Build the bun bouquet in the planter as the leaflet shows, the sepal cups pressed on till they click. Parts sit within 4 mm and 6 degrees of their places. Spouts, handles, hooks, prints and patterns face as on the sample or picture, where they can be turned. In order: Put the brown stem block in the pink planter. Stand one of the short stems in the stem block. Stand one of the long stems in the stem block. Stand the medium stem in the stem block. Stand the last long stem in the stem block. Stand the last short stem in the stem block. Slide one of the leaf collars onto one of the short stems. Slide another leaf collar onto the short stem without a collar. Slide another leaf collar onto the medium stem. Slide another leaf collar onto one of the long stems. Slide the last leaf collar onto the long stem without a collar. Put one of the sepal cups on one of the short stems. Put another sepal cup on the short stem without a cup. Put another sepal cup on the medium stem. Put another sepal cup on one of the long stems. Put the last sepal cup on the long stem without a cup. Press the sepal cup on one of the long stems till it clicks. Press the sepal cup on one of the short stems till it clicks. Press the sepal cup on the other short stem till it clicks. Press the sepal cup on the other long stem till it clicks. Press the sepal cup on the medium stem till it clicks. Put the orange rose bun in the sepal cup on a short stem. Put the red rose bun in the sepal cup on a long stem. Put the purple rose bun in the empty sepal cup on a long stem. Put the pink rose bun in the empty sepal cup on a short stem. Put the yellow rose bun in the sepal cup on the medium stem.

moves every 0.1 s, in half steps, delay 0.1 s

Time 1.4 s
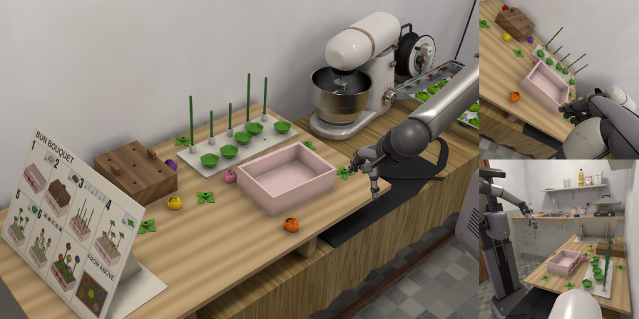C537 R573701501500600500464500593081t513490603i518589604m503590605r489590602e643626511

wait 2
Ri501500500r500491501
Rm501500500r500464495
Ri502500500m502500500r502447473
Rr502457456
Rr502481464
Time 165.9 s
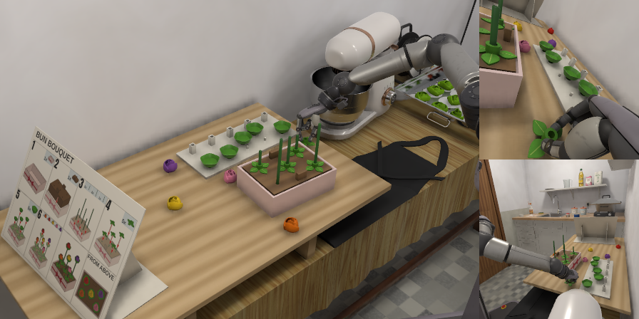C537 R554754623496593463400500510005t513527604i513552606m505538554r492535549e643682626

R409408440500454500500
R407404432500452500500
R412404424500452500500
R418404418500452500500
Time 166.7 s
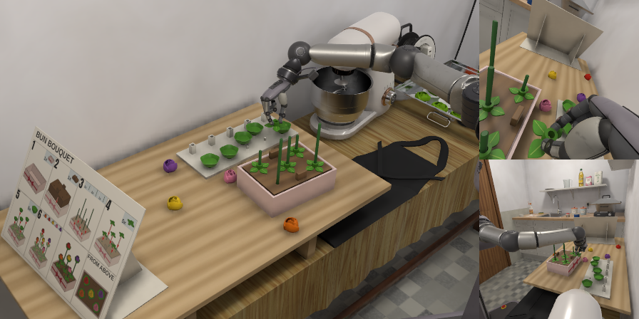C537 R528725601515593466409500459005t513527604i513552606m505538554r492535549e613687614

R466412382500450500500
R474414379500452500500
R484420377500452500500
R492428379500454500500
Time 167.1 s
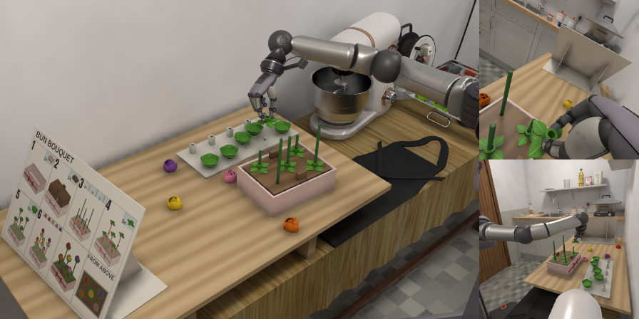C537 R522711582524593471423500436005t513527604i513552606m505538554r492535549e599683603

R499448398500462500500
R502468422500472502500
R504484454
R503494478500492500500
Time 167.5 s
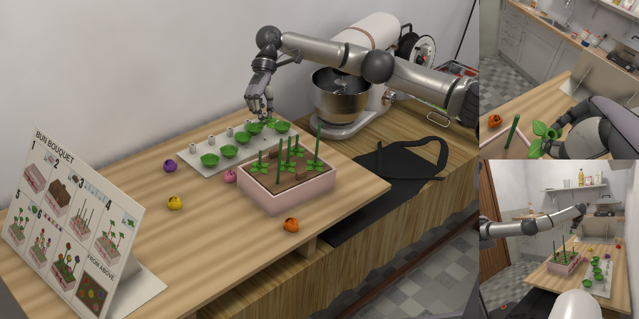C537 R522703567529593477438500422005t513527604i513552606m505538554r492535549e593680595

hold
hold
hold
hold
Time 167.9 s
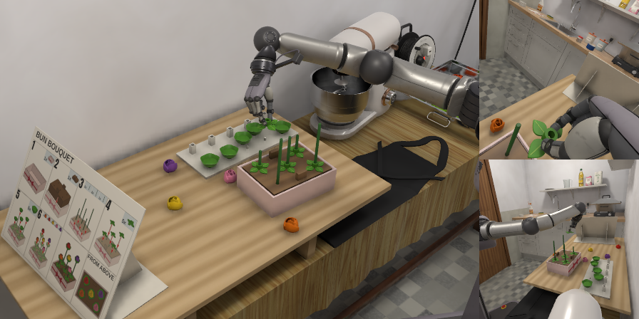C537 R522703566530593477440500420005t513527604i513552606m505538554r492535549e593679594

Rt501507499r500501499
hold
R504498498
hold
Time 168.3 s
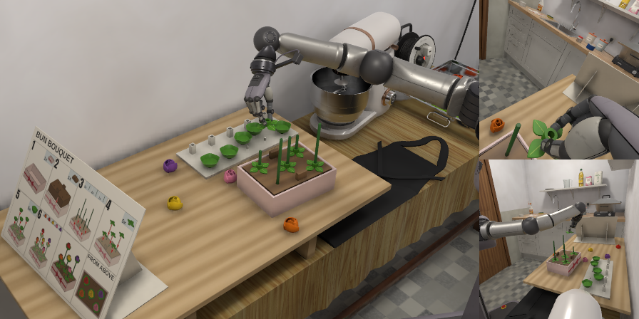C537 R522703566530593477440500420006t513527605i513552606m505538554r492536548e593679594

hold
hold
R512496491
R523496481502498500500
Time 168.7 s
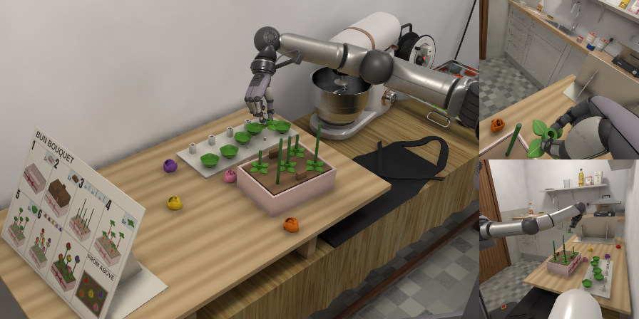C537 R522703565530593477440500420006t513527605i513552606m505538554r492536548e593680595

R540498466502496500500e522518535
R550504454502494500500
R546512458500494498500
R533518470
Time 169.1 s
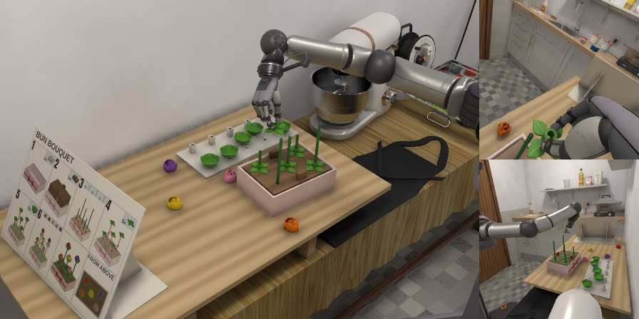C537 R528704560531593479442501419006t513527605i513552606m505538554r492536548e597682601

R519520483500496500500
R510518492500498500500
R504514496
R502512498
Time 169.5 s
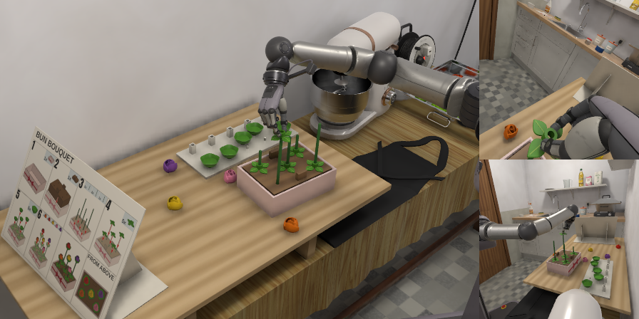C537 R531707558531593479443501418006t513527605i513552606m505538554r492536548e599684602

R502514498
R502518498
R502524498
R502532498
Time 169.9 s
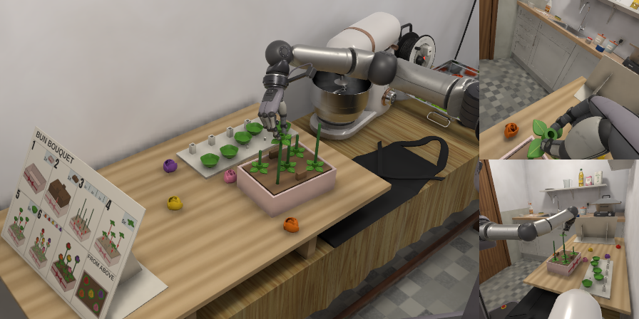C537 R531710558531593479443501418006t513527605i513552606m505538554r492536548e599685603

R500554496
R500574496
R500592496
R500600496e504538500
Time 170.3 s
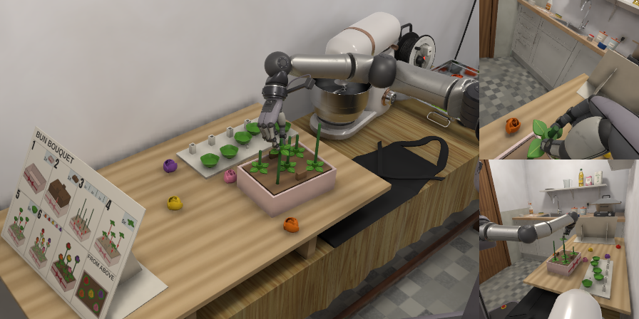C537 R530720558531593479443501418006t513527605i513552606m505538554r492536548e600688603

R500604496e502544496
R500600494
R500586496
R500568496
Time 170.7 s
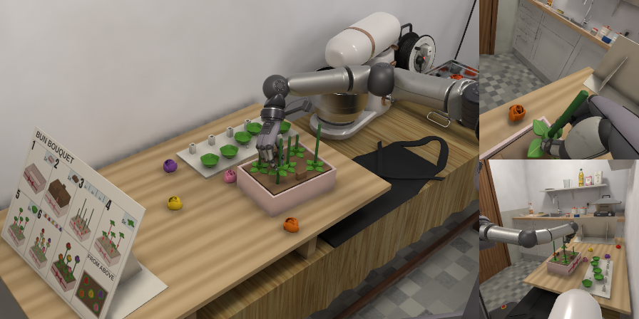C537 R530736557531593479443501418006t513527605i513552606m505538554r492536548e600694602

R500546498t502507498
R500530498
R502516498
hold
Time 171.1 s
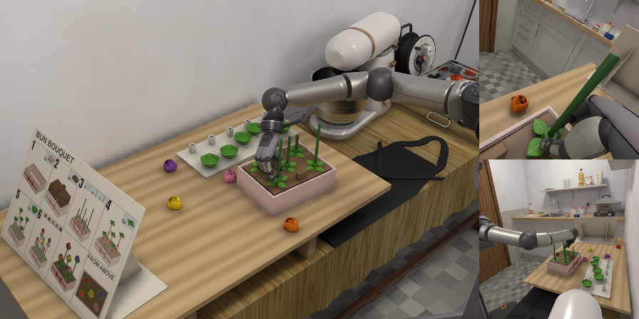C537 R530743557531593479443501418005t514527605i513552606m505538554r492536548e599696602

hold
hold
R502498498500492500500
R500496498500486500500
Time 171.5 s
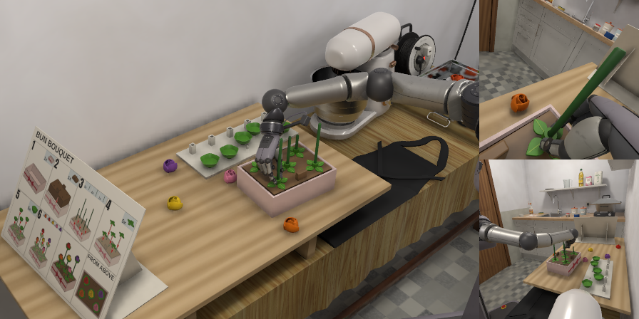C537 R530743557531593479443501418006t514527605i513552606m505538554r492536548e599697601

R500496496500486500500
hold
R502498498
Rt499507498
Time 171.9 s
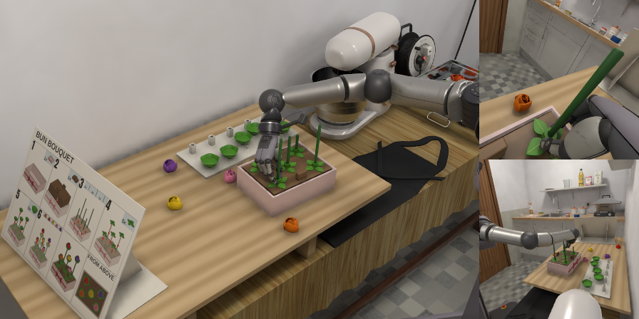C537 R530743557533593481449501414005t514527605i513552606m505538554r492536548e598697600

hold
hold
Rt500504499i500496499
R502496498t501500500i500499500
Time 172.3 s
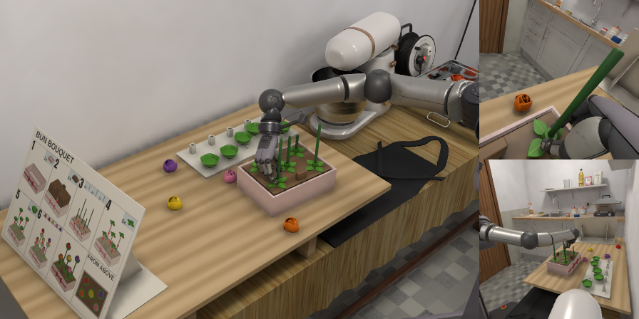C537 R530743557533593481449501414006t513527605i513552606m505538554r492536548e598697599

R502494498t501498500i500502500
R502490500t501497500i500503500
R502480500t500496500i500504500
R502466500t500493500i500507500m500500502r500499502
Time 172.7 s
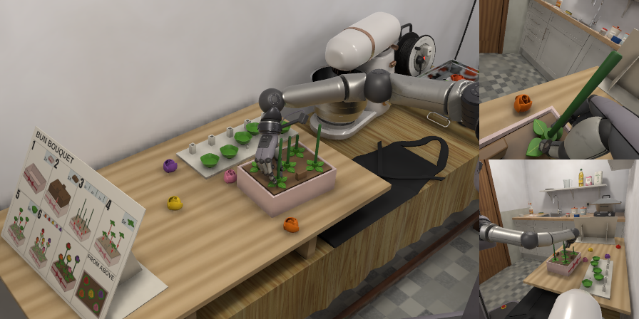C537 R530742557533593481449501414010t514524605i513555606m505538554r492536548e598696600

R502444498t499492500i500508500m500499504r500499504
R502422498m500499506r500498505
R502398498m500500505r500499505
R500382498m500500504e494462500
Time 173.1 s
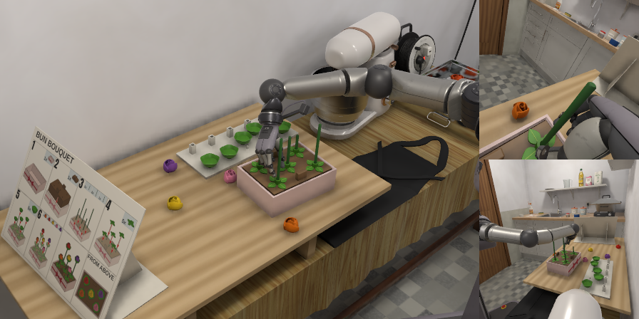C537 R530732557533593481449501414021t513516605i513563606m505537560r492534553e598692601

R502374498r500500502e496462498
R502376498i499500500
R502398498r500500501
R502424498
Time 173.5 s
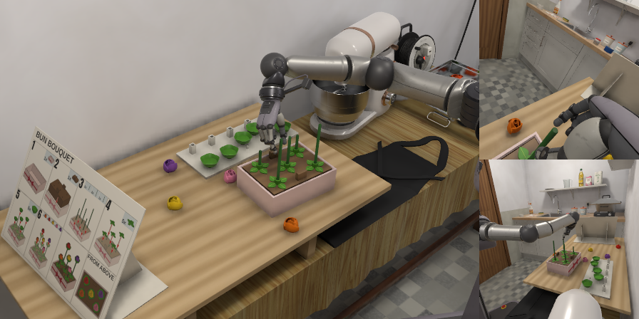C537 R530712557532593481449501414022t513516605i513563606m505537562r492534555e597686600

R502456498
hold
hold
hold
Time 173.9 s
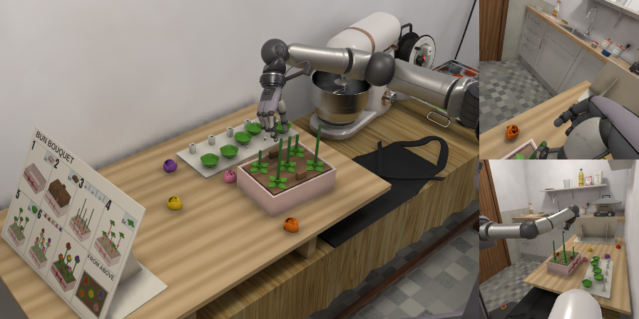C537 R530707557533593481449501414022t513516605i512563606m506537562r492534555e596683599

R502498498
hold
Rt499499500i500501500m500500501
Rt499494501i501508501m499501510
Rt499485501i502516501m498512530
Rt500478499i505520499m499535539
Rt500480497i504517497m500546531
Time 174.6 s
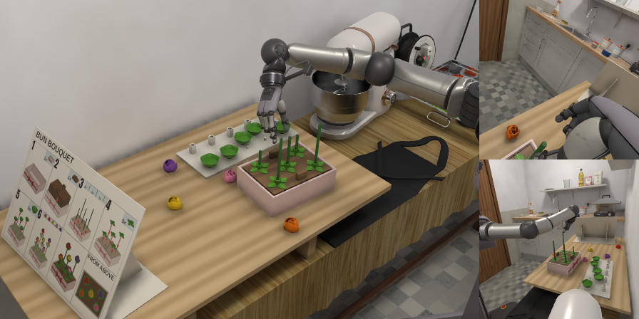C537 R530707557533593481449501414049t512502606i515578607m504548592r492534555e596683599

Ri505511498m501540514
Rm501524502
hold
Ri501500500m501504499
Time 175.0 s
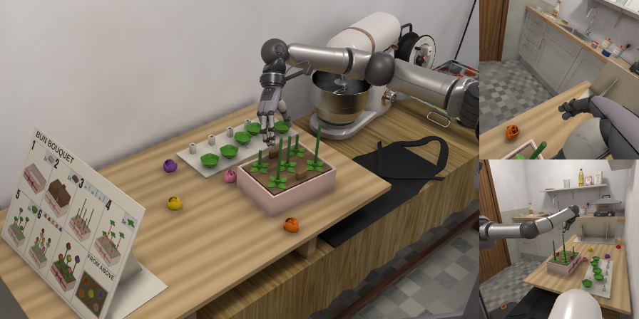C537 R530707557533593481449501414081t512490603i519589604m505589605r492534555e596683599

Rt500505501i501496501m501498500
R502502508502504500500t500508501i500492501m500495500
R499508520504510502500m500495500
R494522544508522502500i500497500m500495500
R491534568510532504500
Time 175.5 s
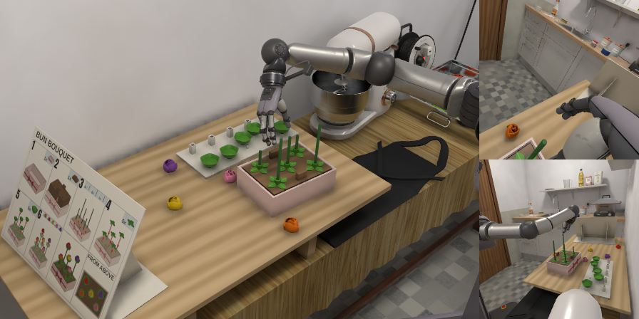C537 R530708558532593482446502416074t512497604i520581605m505585605r492534555e598684601

R488542586512540507500
R487548598514544507500m500499500
R487550602514546507500e546514540
R485550603514548507500e540514536
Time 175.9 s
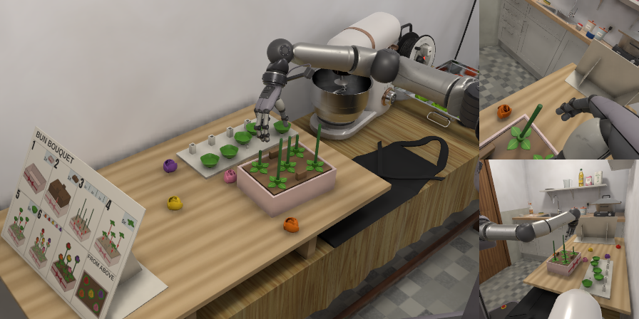C537 R527715572525595481429505429072t512497604i520582605m505582605r492534555e604685608

R485550603514548507500e539514532
R485550603516548507500
R485552603516548507500
R485552603516548507500
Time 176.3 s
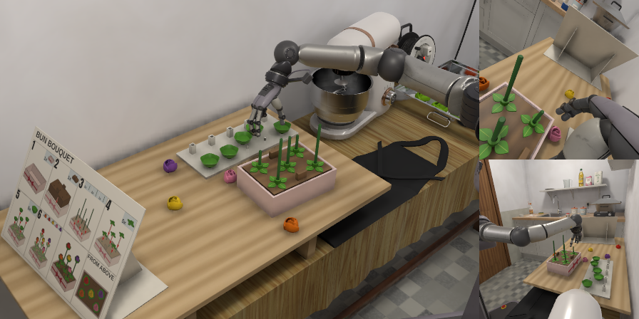C537 R524723589517597483413507451072t512497604i520582605m505582605r492534555e610687613

R485552603516548507500
R485550601516548507500
R485550601516548507500
R485550601516548509500
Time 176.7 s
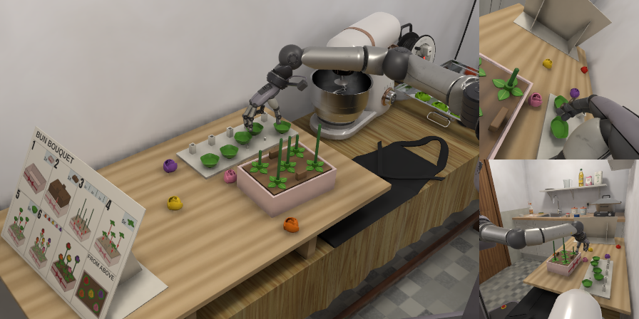C537 R521732605510599488403507476072t512497604i520582605m505582605r492534555e613687615

R485552603516548509500
R485552601516548507500
R485550599514546507500
R483548595514544507500e483522483
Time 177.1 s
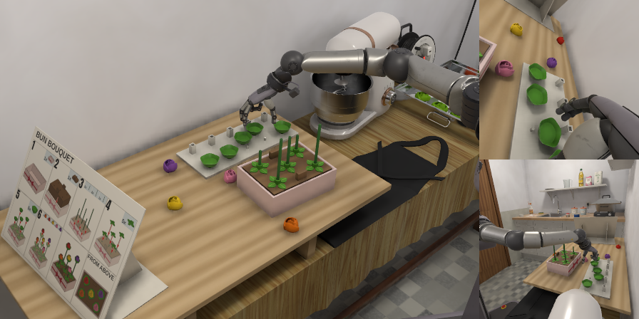C537 R519741622504600494400504503072t512497604i520582605m505582605r492534555e613689615

R488540582512538507500
R491530562510530504500
R496518538
hold
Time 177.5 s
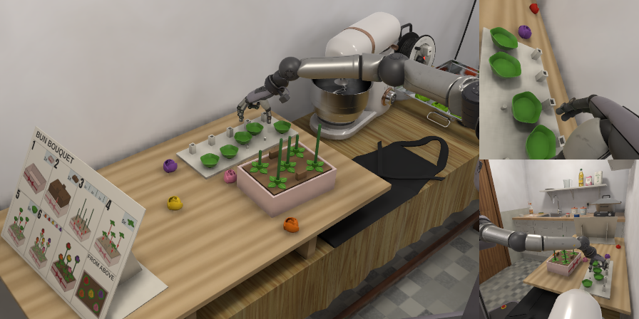C537 R516747635500600499403500523072t512497604i520582605m505582605r492534555e610692612

R500502506
hold
hold
hold
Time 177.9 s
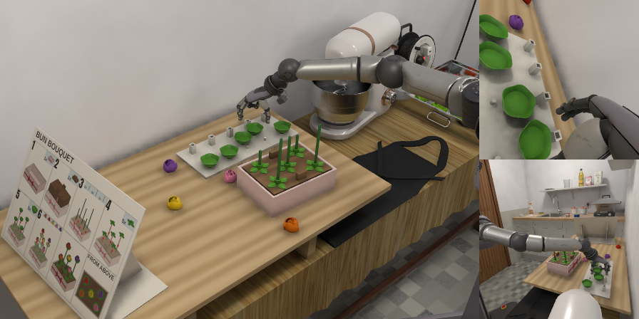C537 R516748637500600500403500525072t512497604i520582605m505582605r492534555e610692612

R502500494
R502500492
hold
hold
hold
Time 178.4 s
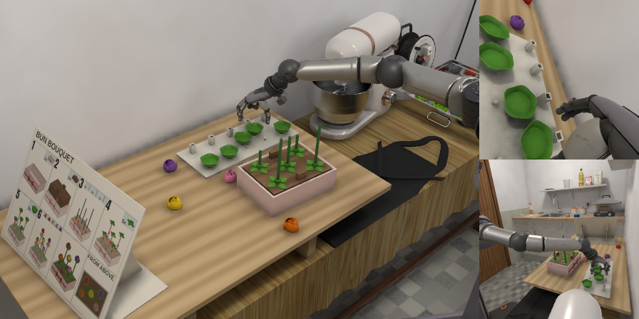C537 R516748636500600500403500525072t512497604i520582605m505582605r492534555e610692612

R502508498500502500500t500506500i500495500m500496500
R504518498t500507500m500495500
R504528498t500507500i500495500m500495500
R502532498t500507500i500495500m500495500
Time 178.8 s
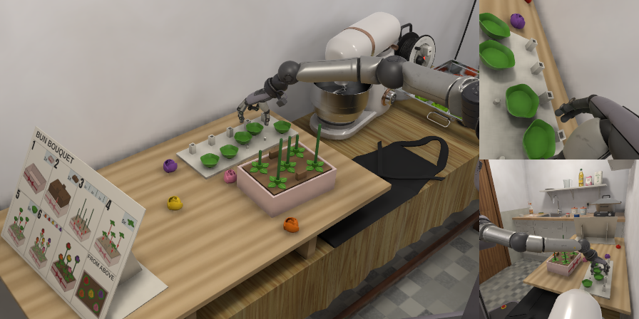C537 R516751636500600500403500526061t512503604i520577605m505577605r492534555e610693612

R500530498t500507500i500494500m500495500
R500526498t500506500i500495500m500495500
R502516500t500505500i500495500m500495500
Rt500500501i500495500m500495500
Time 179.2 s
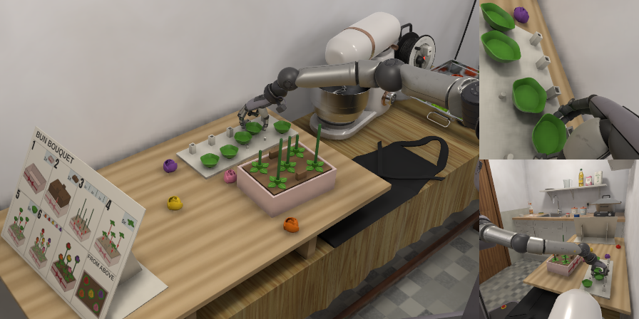C537 R516755636500600500403500526050t512509604i520570605m505571605r492534555e609694611

Ri500495500m500495500
Ri500500501m500495500
Rt500499500i500501500m500495500
Rt500499500m500495500
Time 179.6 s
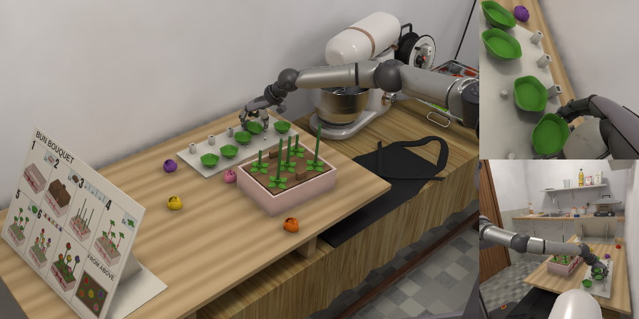C537 R516756636500600500403500526049t512506605i520568606m505566605r492534555e609694611

Rt500503500i500498500m500499500
Rt501509500i500495500m500499500r500500498
Rt501510499m500498499
Rt501510499i500496499m500496499r500500497
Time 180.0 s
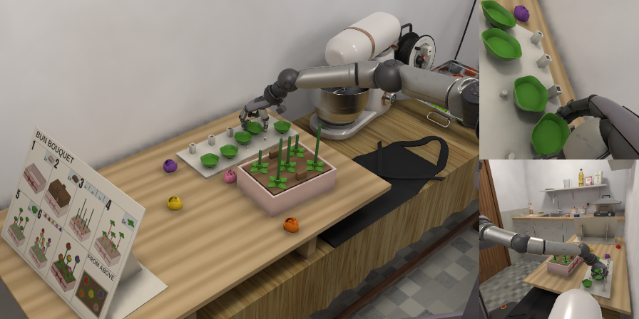C537 R516756636500600500403500526046t513507605i520566606m505566605r492534554e609694610

Ri499495499m500494498
Rt500509500m500494499r500500498
Rr500500498
Rr500500498
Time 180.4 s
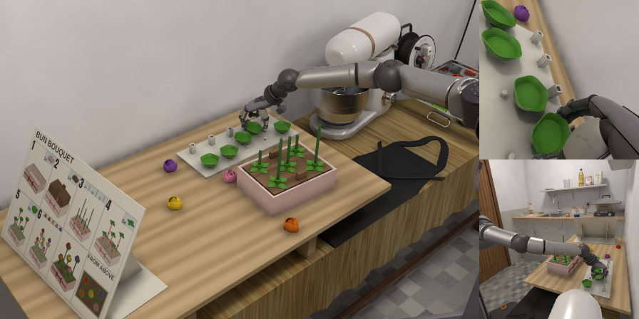C537 R516756636500600500403500526046t513507605i520566605m505565605r492534551e609694610

R502492498
R502480498i500496500m500496499r500500498
R504466492502502500500
R511452484502506500500t500508499i500495500m500495499r500501498
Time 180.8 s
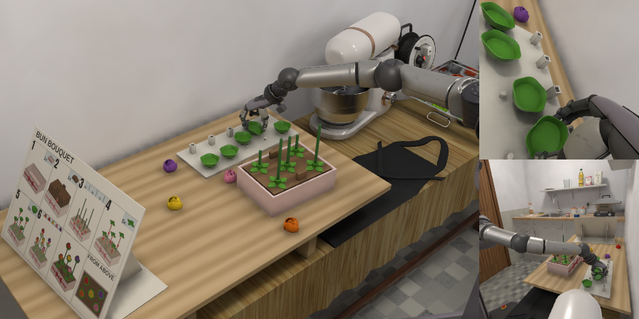C537 R516754636500600500403500526035t513515605i520562605m505561604r492534549e609693611

R522440467500510500500t500506499i500494500m500494500
R537432444500514500500t500502500i500498500m500499501r500500507
R534446450500512502500t500503500i500496500m500497501r500499507
R524466465t500503501i500496501m500496501
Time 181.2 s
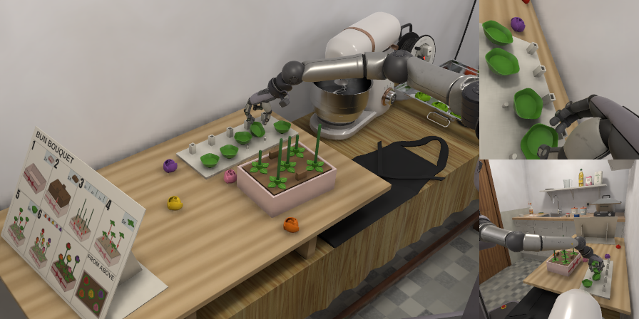C537 R520745630500600500405500532027t513519604i520558605m505558605r492534554e617688617

R511486486500504500500i500496500
R502496494t500504500i500495500m500495500
Rt500505500i500494500m500494500
Rt500505500
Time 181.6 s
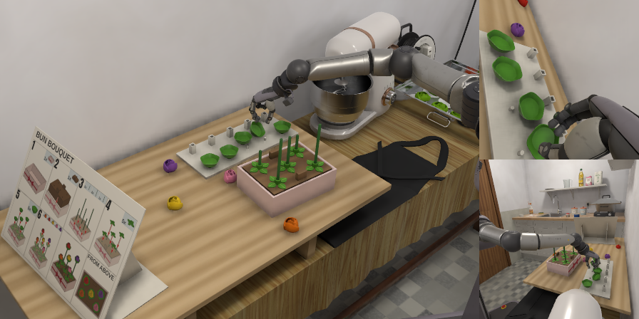C537 R522743628500600500406500534016t513523605i520552606m505551605r492534555e618688618

Rt500505500i500494500m500495500
Rt500505500i500494500m500494500
Rt500505500i500494500m500494500
Rt499505500i500495500m500495500
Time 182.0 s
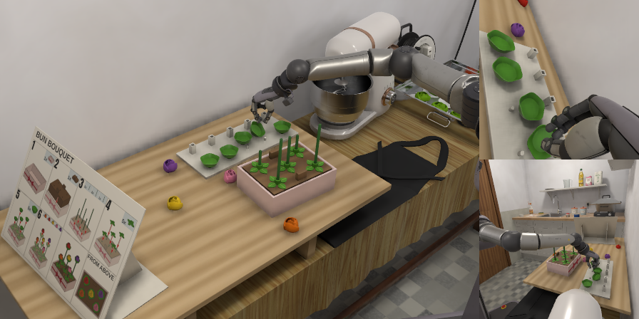C537 R522743628500600500406500534003t513529605i520545606m505544606r492534555e618688618

Rt499505500
Rt500506499
R502500502500502500500t500503499i500499499m500499499
R500506510500506500500t501506498i500497499m500497498r500500499
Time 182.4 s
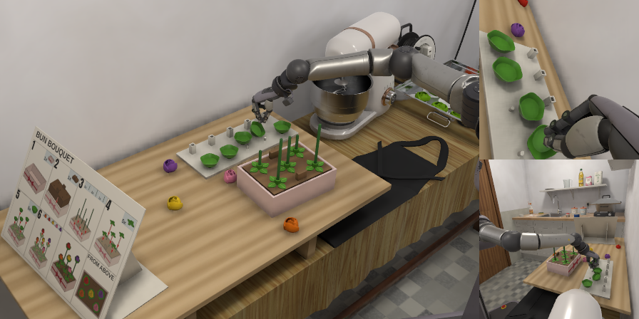C537 R522743628500600500406500534000t512534605i520541605m505542606r492534555e618688618

R495514520500510500500t501504498i500498499r500500498
R493522530500516500500m500498499r500500497
R490526534500516500500
R491530526500512500500r500501498
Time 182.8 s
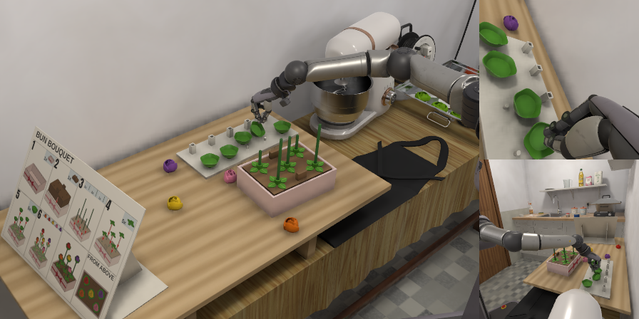C537 R520746632500600500408500540000t512533604i520539604m505541605r492534552e616689616

R491528516t501505499
R492526508i500501500
R492520506
R490512506
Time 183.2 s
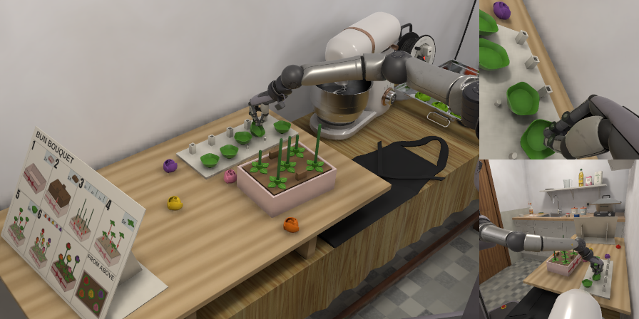C537 R519751635500600500410500543000t512533604i519539604m505541605r492535551e613690614

R486504505
R484500505
R484498505
R486498505
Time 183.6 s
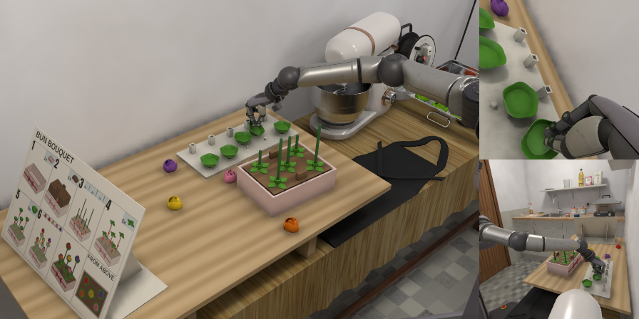C537 R516752636500600500409500543000t512533604i519539604m505541605r492535551e609691612

R488498505
R490500504t501504498
R494496502
R502486498
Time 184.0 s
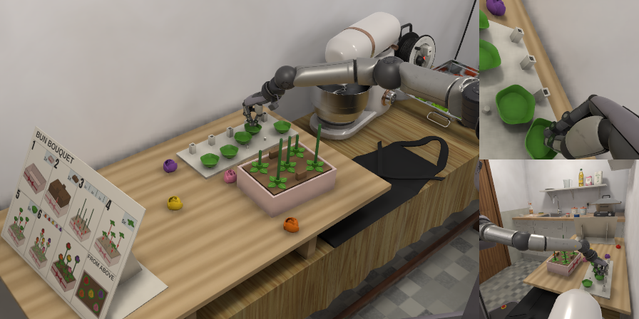C537 R514752637500600500409500542000t512533604i519539604m505541605r492535551e607692610

R508476496
R514470495t500504499
R512472493
R510480494
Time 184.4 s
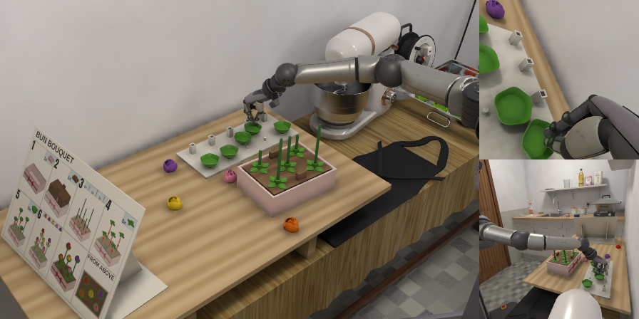C537 R516748636500600500410500543000t512533604i519539604m505541605r492535551e609690612

hold
hold
hold
hold
R498500498500496500500t501502500i501503501m500501500
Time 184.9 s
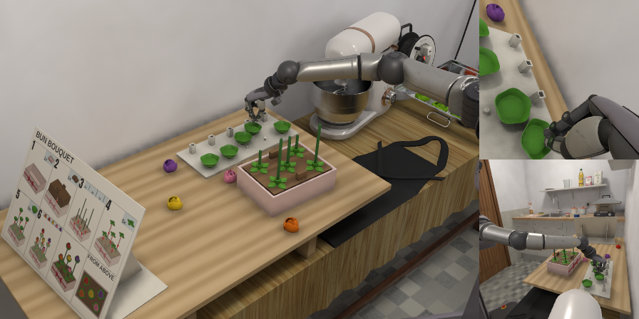C537 R516747636500600500410500543000t512533604i519539604m505541605r492535551e610689612

R496502500500492502500t500490502i504516504m501514503r500499501
R494504500500488502500t500472501i503532503m501530502r500499503
R494504500500488502500t501466500i500540500m500536500r500499504
Ri499524499m499527498
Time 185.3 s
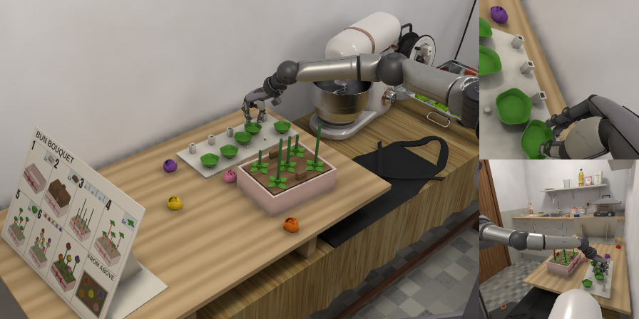C537 R515748636500600500407500538043t512511606i522566609m506567607r492534554e609690612

R498500498500494500500i498516497
Rt500495499i499508497
Ri499507497
hold
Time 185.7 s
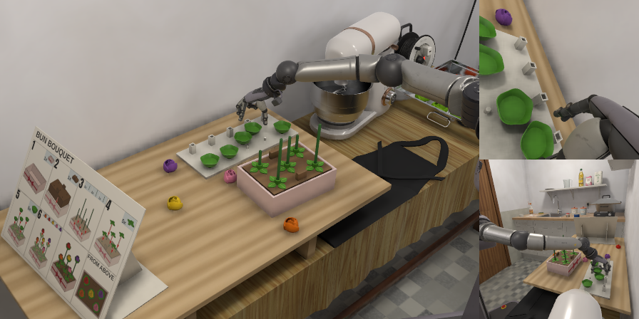C537 R515748636500600500407500536070t513498605i520579607m505581606r492534555e609690611

R502498498
R502504498t500505500i500499499m500496500
R502512500502498500500i500495500
R502524500t500505500i500494500m500495500
